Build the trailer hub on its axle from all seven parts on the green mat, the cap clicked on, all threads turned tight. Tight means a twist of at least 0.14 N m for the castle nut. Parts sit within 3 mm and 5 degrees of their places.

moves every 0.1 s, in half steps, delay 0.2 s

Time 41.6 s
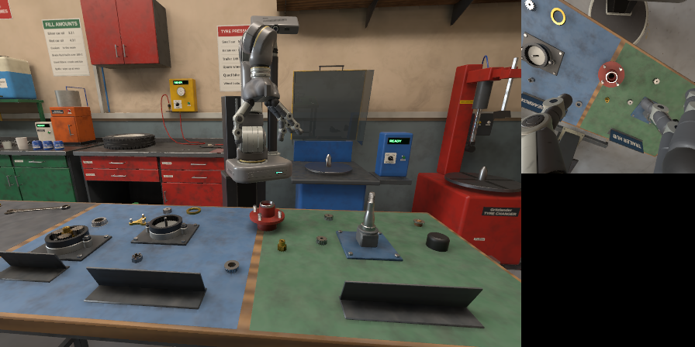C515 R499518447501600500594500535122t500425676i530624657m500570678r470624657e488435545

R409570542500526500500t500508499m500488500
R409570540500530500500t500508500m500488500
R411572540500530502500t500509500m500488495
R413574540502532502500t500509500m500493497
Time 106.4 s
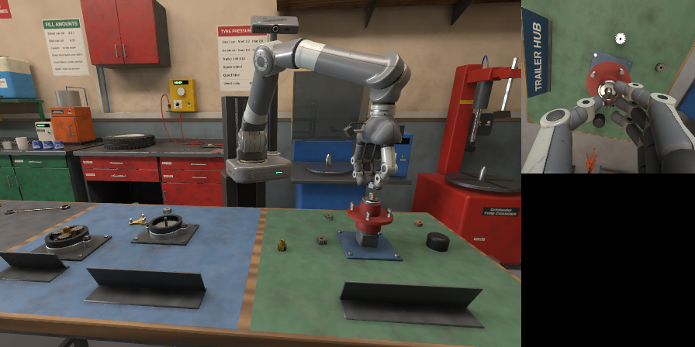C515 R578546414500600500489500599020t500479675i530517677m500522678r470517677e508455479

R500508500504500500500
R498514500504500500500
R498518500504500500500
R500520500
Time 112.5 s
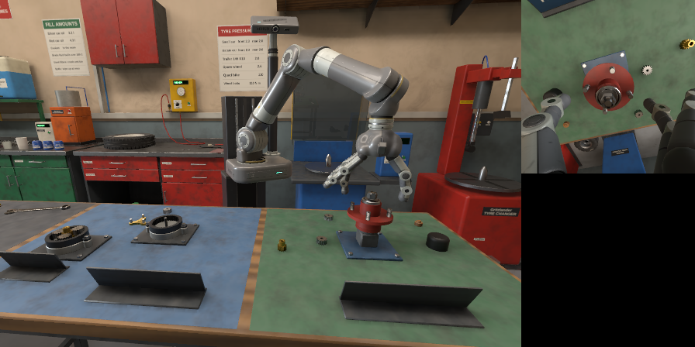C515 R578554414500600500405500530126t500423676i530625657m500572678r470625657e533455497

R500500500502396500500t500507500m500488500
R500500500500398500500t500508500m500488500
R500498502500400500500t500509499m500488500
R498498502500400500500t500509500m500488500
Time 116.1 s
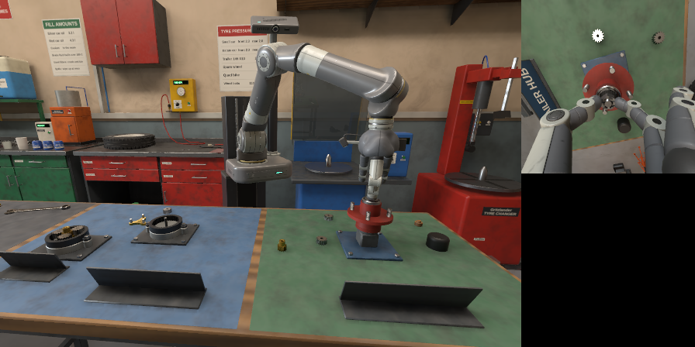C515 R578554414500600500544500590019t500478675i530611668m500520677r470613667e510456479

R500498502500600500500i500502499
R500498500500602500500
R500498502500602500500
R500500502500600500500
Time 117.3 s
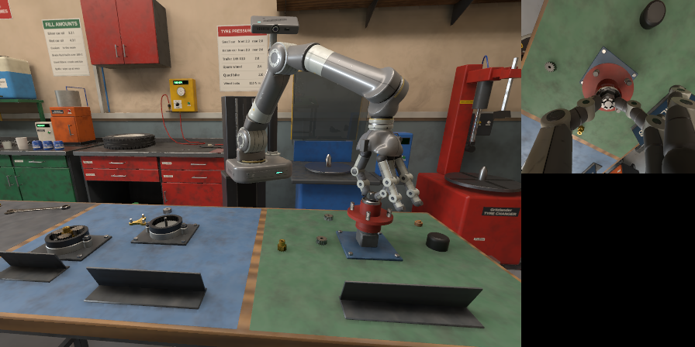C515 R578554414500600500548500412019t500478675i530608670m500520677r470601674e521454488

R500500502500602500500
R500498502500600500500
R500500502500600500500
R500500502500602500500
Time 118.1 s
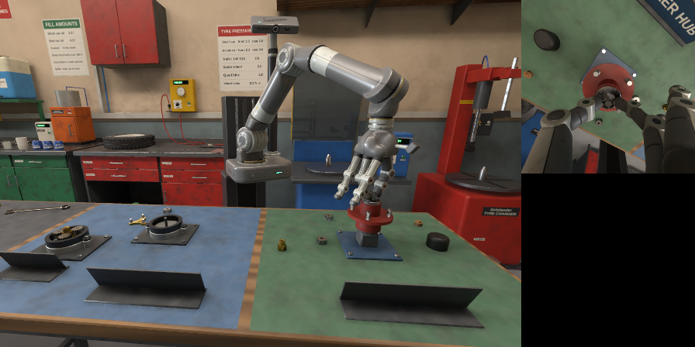C515 R579554414500600500408500462019t500478675i530608670m500520678r470601674e529454494

R500500500500606500500
R500500502500606500500
R500500502500598500500e517504509
R500500500500586500500
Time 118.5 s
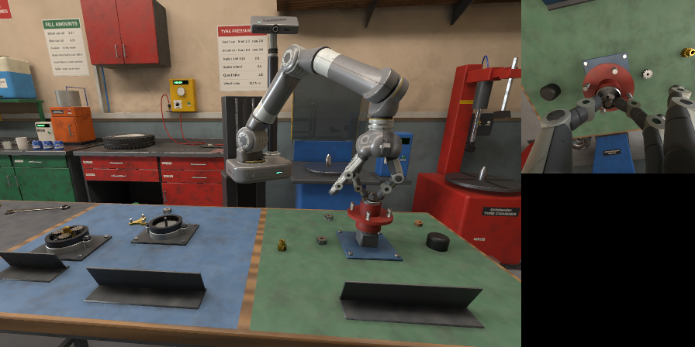C515 R578554414500600500409500541019t500478675i530608670m500520677r470601674e533455497

R500500500500556500500
R500498502500522500500
hold
hold
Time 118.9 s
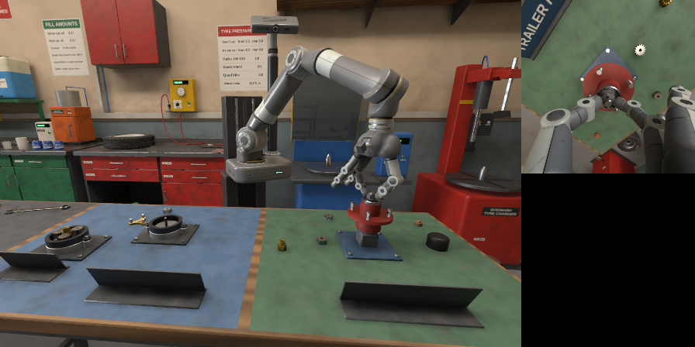C515 R578554414500600500442500582019t500478675i530608670m500520677r470601674e537456499

Rt500509497m500486495r500504497
Rt500502499m500497499r500501499
R500496500t500499500m500501500r500501500
R500496500500494500500t500498500m500502500
R500500500500470500500t500497500m500503500
R500502500500442500500t500494500i500502499m500505500r500505497
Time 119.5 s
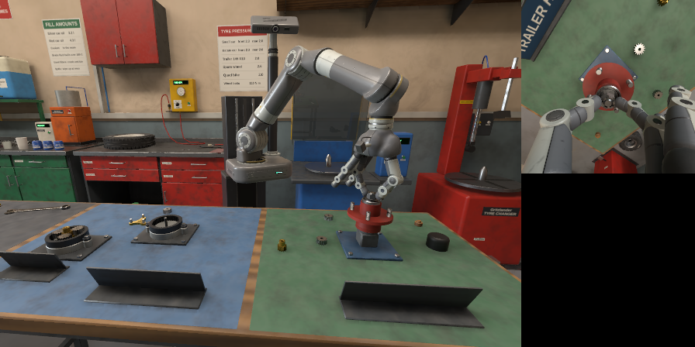C515 R579554414500600500442500581022t500477676i530608670m500522678r470599676e537456499

R500502500500416500500t500494500i500508494m500506500r500513491
R500500500500400500500i500511492m500504500r500516489
R500500500500396500500i500508494r500511492
R500500500500396500500m500501500r500511492
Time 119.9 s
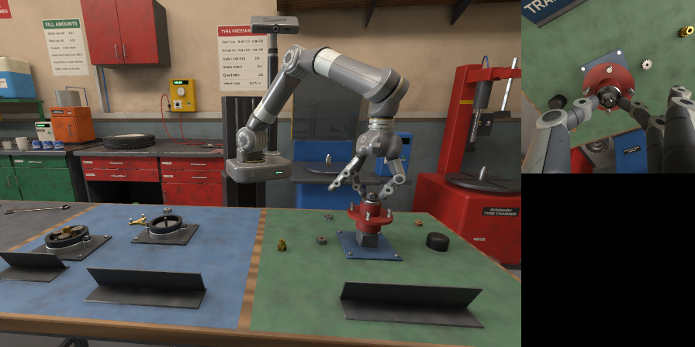C515 R579554414500600500410500543033t500471676i530611668m500527678r470608670e534455497

R498500502500396500500i500505496r500508493
R498500500500398500500i500505496r500507494
R500500500500398500500i500505496r500504496
R500500500500398500500i500505495
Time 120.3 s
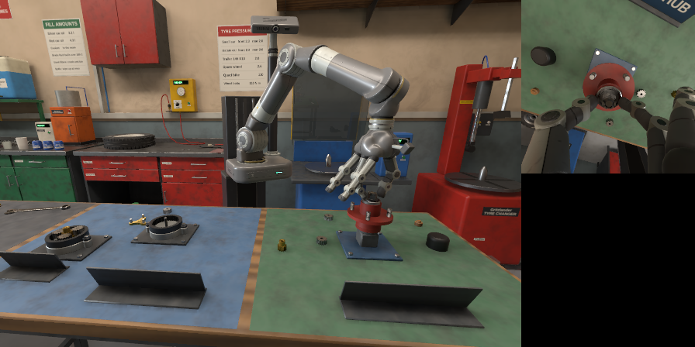C515 R579554414500600500406500465035t500470676i530618663m500528678r470621660e530454494

R498498500502398500500i500505496
R498498500502398500500i500505496
R500500500500398500500r500501500
R500500500500398500500i500503497
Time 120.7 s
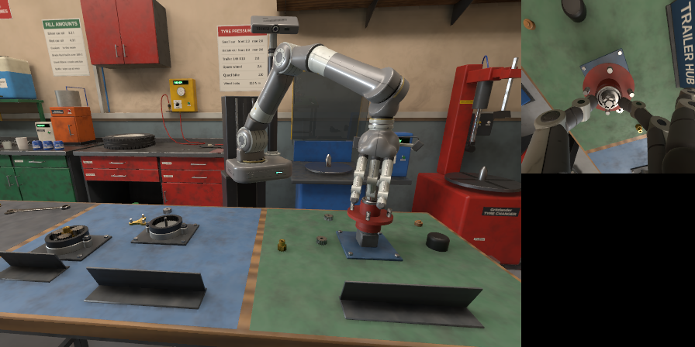C515 R579554414500600500459500409036t500470676i530621660m500528678r470624657e525454491

R500500500500398500500i500501499
R498500500500398500500
R498500500502398500500
R500498500502398500500
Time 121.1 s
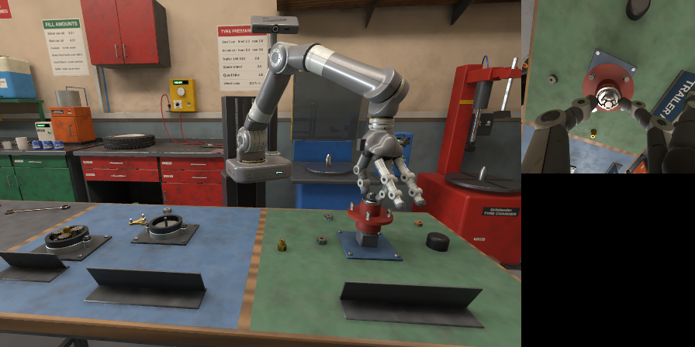C515 R579554414500600500537500407036t500470676i530625657m500528678r470625657e522454489

R500500498500398500500
R500500500500398500500
R500500500500398500500
R500500500500398500500
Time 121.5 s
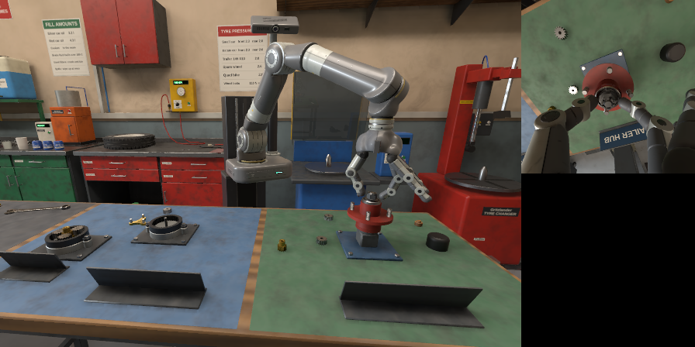C515 R578554414500600500592500461036t500470676i530625657m500528678r470625657e518454486

R500500500500398500500
R500500500500398500500
R498500498502396500500
R500500498502398500500
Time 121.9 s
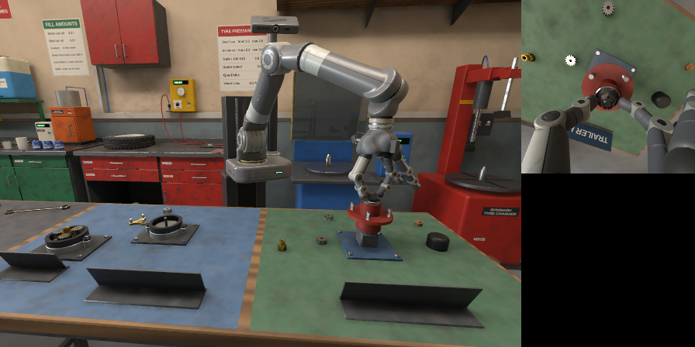C515 R579554414500600500592500538036t500470676i530625657m500528678r470625657e514455483

R500500500500408500500
R500500502500420500500
R500500500500452500500
R500500498500484500500
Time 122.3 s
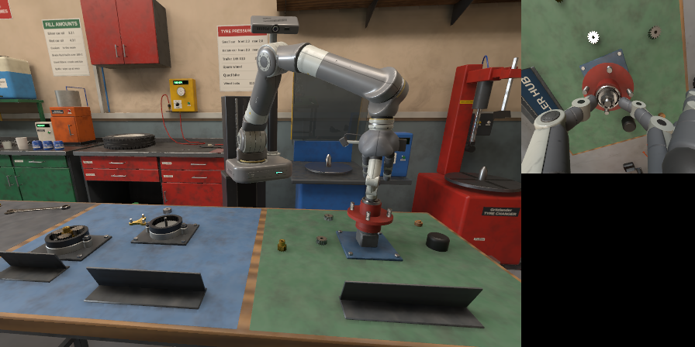C515 R578554414500600500549500587036t500470676i530625657m500528678r470625657e511456480

R500500500
hold
Rt500503500m500497500
Rt500512500m500488500
hold
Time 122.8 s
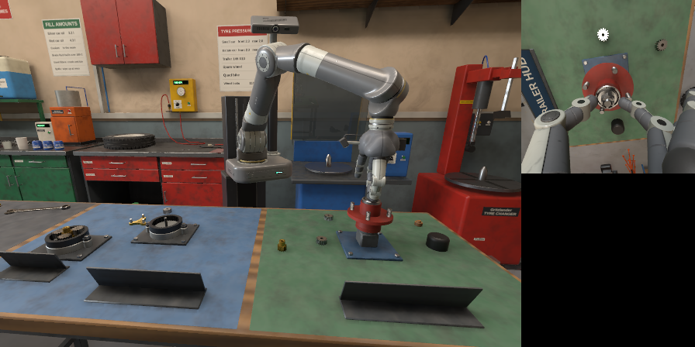C515 R579554414500600500528500596036t500470676i530625657m500528678r470625657e510456479

Rt500503499m500496499
Rt500510496i500495504m500484493r500497502
Rt500521491i500493506m500468484r500494505
R500500500500504500500t500529486i500493506m500459477r500493506
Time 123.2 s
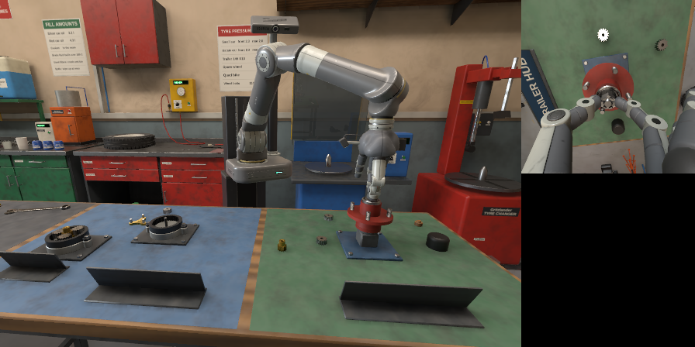C515 R578554414500600500529500596021t500477676i530625657m500521679r470625657e510456479

R500498500500526500500i500492506r500492506
R500498500500554500500t500529486i500492506m500459477r500492506
R500498500500578500500t500528487i500492506r500492506
R500498502500594500500i500492505r500492505
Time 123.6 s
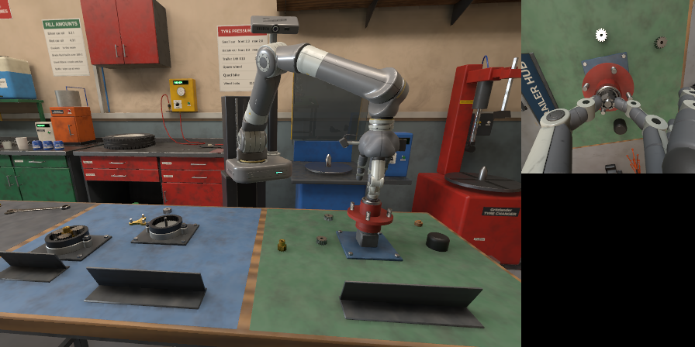C515 R578554414500600500537500593017t500479675i530617663m500519677r470617663e510456479

R500498502500602500500i500492505r500492505
R500498502500604500500i500492505r500492505
R500498502500604500500i500492505r500492505
R500498502500602500500
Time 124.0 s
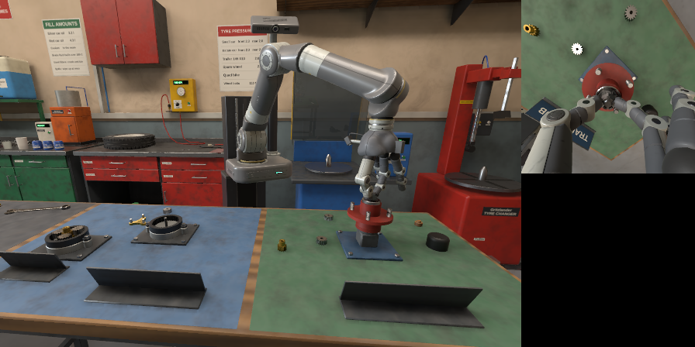C515 R578554414500600500587500549017t500479675i530607670m500519677r470607670e513455482

R500498502500602500500
R500498502500602500500
R500498502500604500500
R500498502500602500500
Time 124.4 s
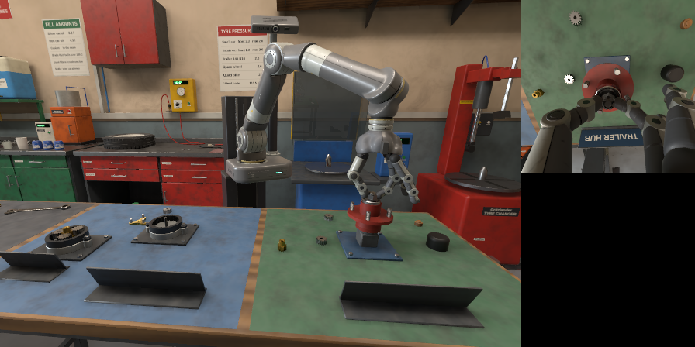C515 R578555414500600500596500472017t500479675i530599675m500519677r470600675e517454485

R500498502500602500500
R500498502500602502500
R500498502500602502500
R500498502500604500500
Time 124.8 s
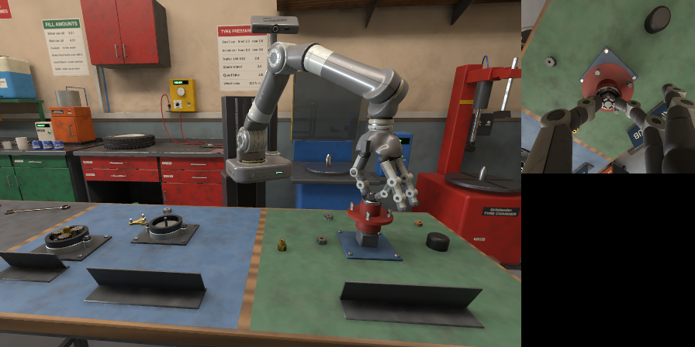C515 R578555414500600500547500412017t500479675i530599675m500519677r470599675e521454488

R500498502500602500500
R500498502500602500500
R500498502500604500500
R500498502500602500500
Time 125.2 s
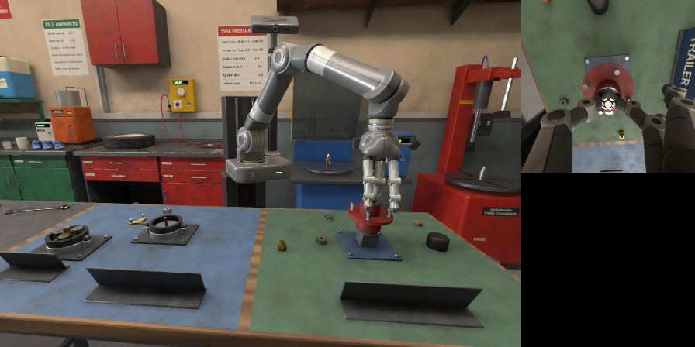C515 R578555414500600500470500405017t500479675i530599675m500519677r470599675e525454491

R500498502500602500500
R500498502500602500500
R500498502500602502500
R502500502500604502500
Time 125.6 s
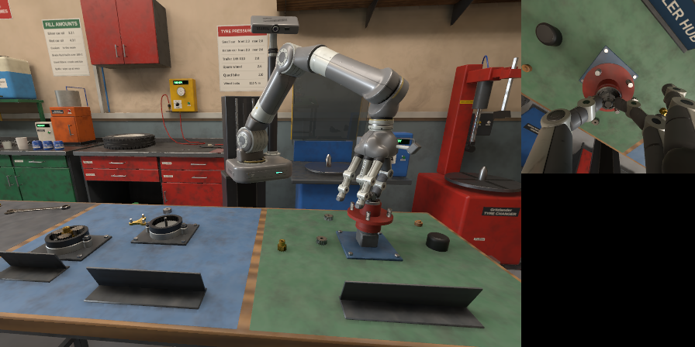C515 R578555414500600500411501455017t500479675i530599675m500519677r470599675e529454494

R500498502500604500500e515504511
R500498502500604500500
R500498502500598500500
R500498502498584500500
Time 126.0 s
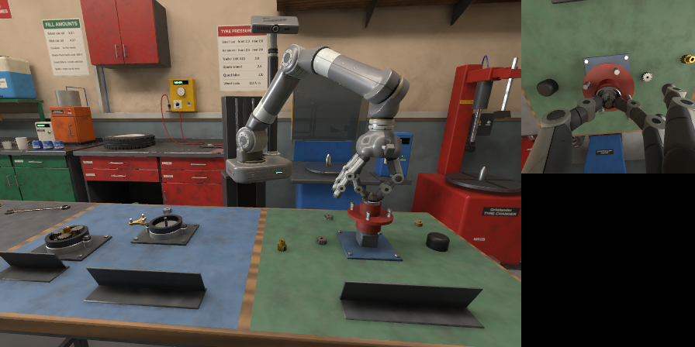C515 R578555414500600500405500532017t500479675i530599675m500519677r470599675e533455496

R500498500500552500500
R500498500500520500500
hold
hold
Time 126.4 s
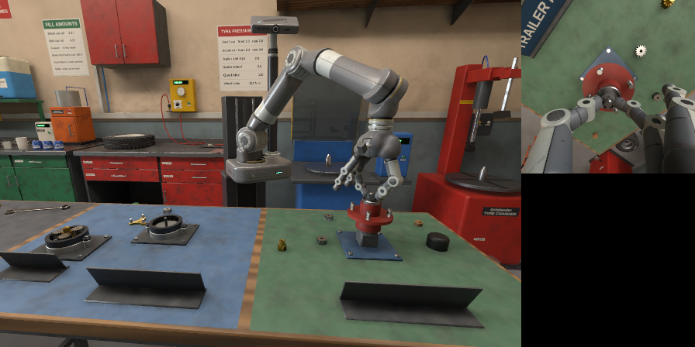C515 R578555414500600500441500581017t500479675i530599675m500519677r470599675e537456499

Rt500524489i500500499m500464481
R500496502t500510496i500500499m500484494
Rt500499500i500501500m500500501
R500496500500494500500t500498500i500501500m500502500
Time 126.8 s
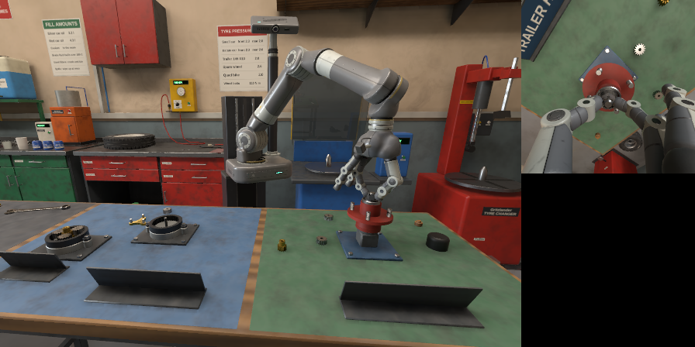C515 R578555414500600500442500582017t500479675i530598675m500519677r470599675e537456499

R500498500500472500500t500498500m500503500
R500502500500444500500t500497500m500503499
R500504500500418500500t500493500i500510494m500506500r500510494
R500502500500402500500t500493500i500515490r500515491
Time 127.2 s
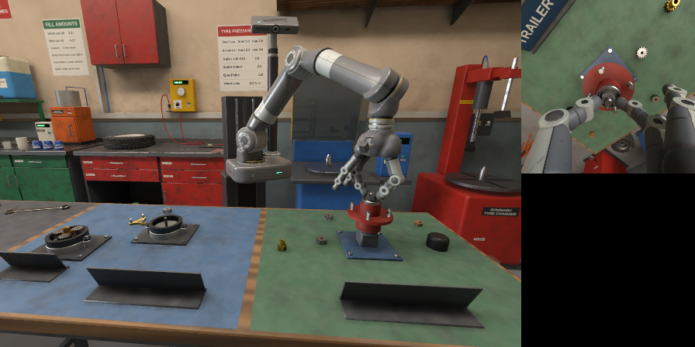C515 R579554414500600500430500572023t500476675i530599675m500522678r470599675e536456499

R500500500500396500500t500495500i500519487r500515490
R498498500500396500500i500515489r500512491
R498498502500396500500i500511492
R500500502500396500500i500506495m500501500
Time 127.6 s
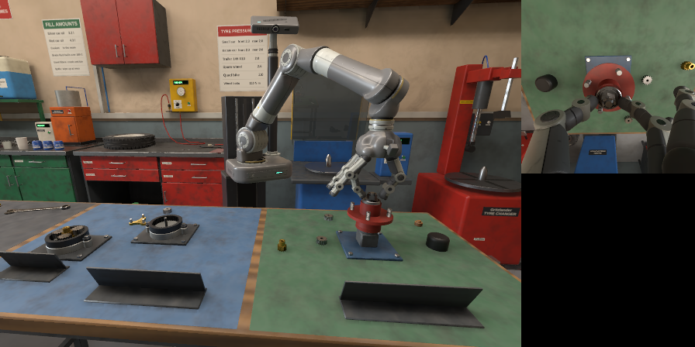C515 R579555414500600500401500515034t500470675i530613666m500527678r470614666e532455496

R500500500500396500500r500507494
R500500500502396500500i500502498r500505496
R500500500502396500500r500506495
R498500500500396500500
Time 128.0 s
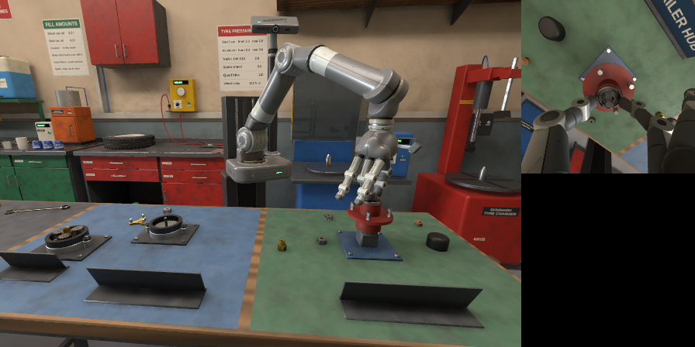C515 R579555414500600500421500439036t500469675i530623658m500528678r470615665e527454493

R498498500500396500500r500505496
R500498500500396500500r500505496
R500500500500396500500r500505496
R500500500500398500500r500504496
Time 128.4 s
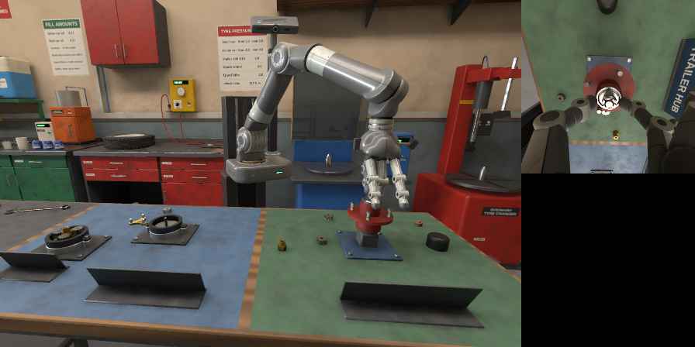C515 R578554414500600500499500400036t500469675i530625657m500529678r470620662e523454490

R498500500502400500500
R498500500502400500500r500503497
R500500498500400500500r500503497
R500500500500400500500
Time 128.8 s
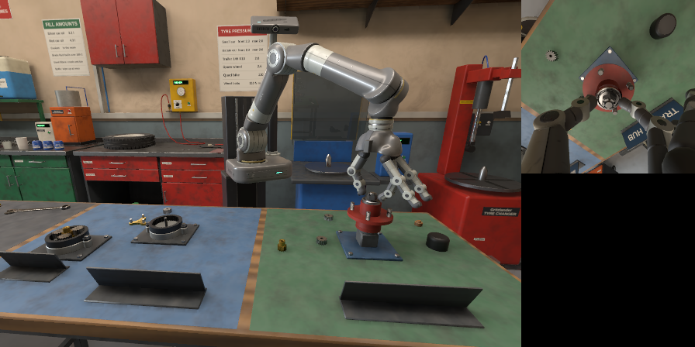C515 R578555414500600500564500423036t500469675i530625657m500529678r470621660e520454487

R500500500500400500500
R500500498500402500500
R500500500500402500500r500503497
R500500500500400500500
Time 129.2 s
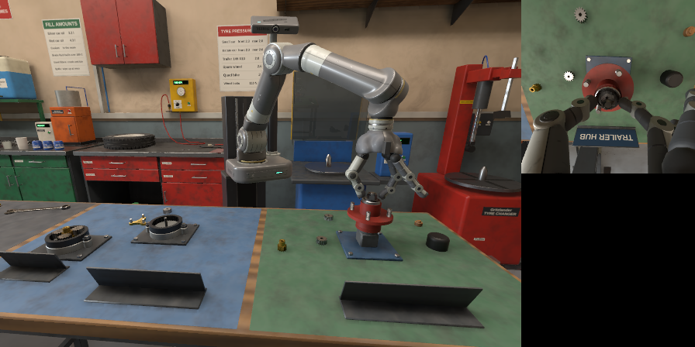C515 R579555414500600500600500499036t500469675i530625657m500529678r470620661e516454484

R498500500500400500500
R500500500500406500500r500503497
R500500500500416500500
R500500498500436500500r500503497
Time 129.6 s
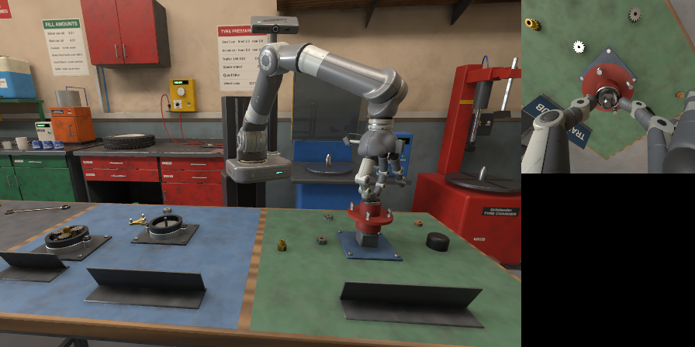C515 R578555414500600500573500569036t500469675i530625657m500529678r470619662e512455481

R500500500500470500500r500507494
Rr500507494
Rr500507493
Rr500503497
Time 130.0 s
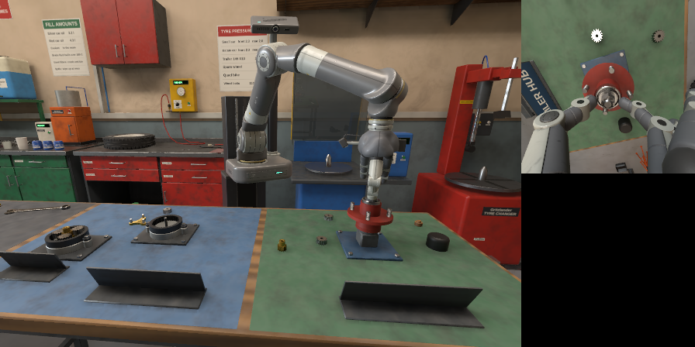C515 R578555414500600500541500591036t500469675i530625657m500529678r470620661e510456479

Rt500507500m500493500
Rt500511500m500488500
Rt500511500m500488500
Rt500502500m500496499r500499501
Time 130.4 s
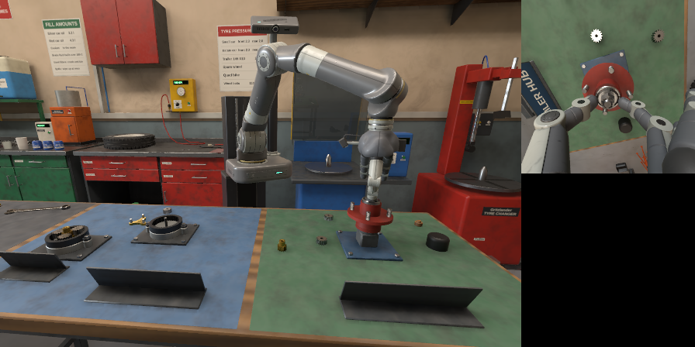C515 R579555414500600500542500591030t500472675i530625657m500525678r470625657e510456480

Rt500510496i500495504m500484493r500495504
Rt500520491i500493506m500468484r500493506
Rt500528486i500493506m500459476r500493506
Rt500527487i500492506m500460477r500492506
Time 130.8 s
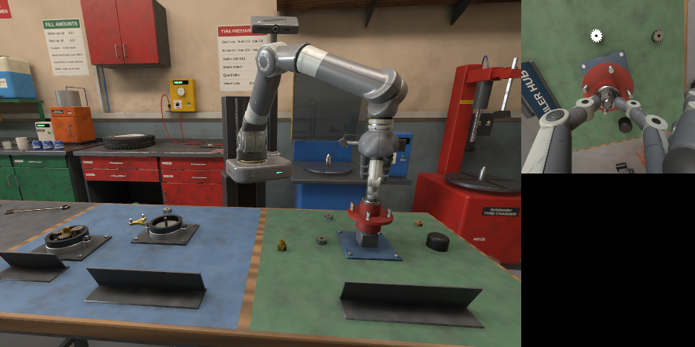C515 R579555414500600500542500591019t500477675i530622659m500519677r470622659e510456480

R500498500500512500500t500528487i500492506m500459477r500492506
R500498500500538500500i500492506r500492506
R498498500500566500500i500492505r500492505
R498498500500586500500i500492505r500492505
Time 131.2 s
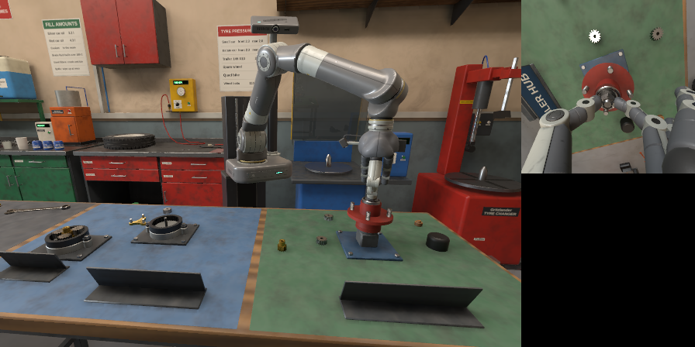C515 R578555414500600500549500587017t500478675i530613666m500518677r470613666e511456480

R498498500500596500500i500492505r500492505
R498498500500600500500i500492505r500492505
R498498500500600500500
R498498502500600500500
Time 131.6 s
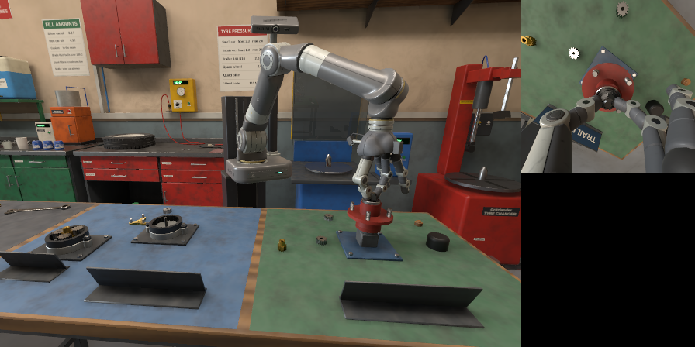C515 R579555414500600500593500538017t500478675i530603672m500519677r470604672e513455482

R498498502500600500500
R498498502500600500500
R498498502500602500500
R498498502500600500500
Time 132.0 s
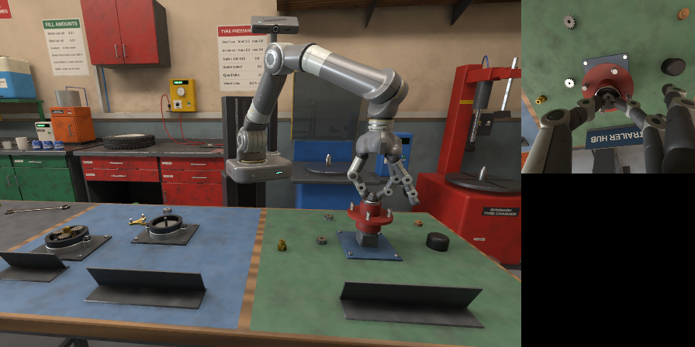C515 R578555414500600500593500462017t500479675i530599675m500519677r470599675e517454485

R500498502500600502500
R500498502500602502500
R500498502500604500500
R500498502500604500500
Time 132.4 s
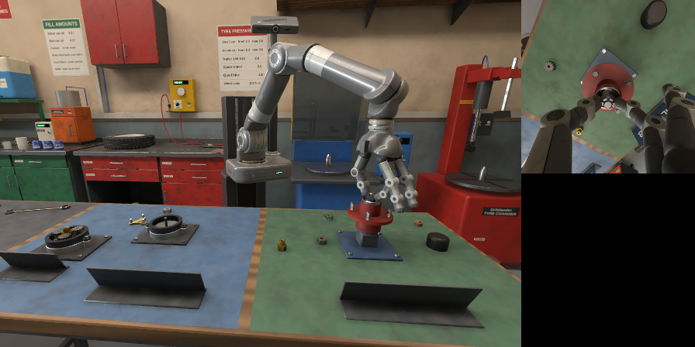C515 R578555414500600500540500408017t500479675i530599675m500519677r470599675e521454488

R500498502500604500500
R500498502500604500500
R500498502500604500500
R500498502500604500500
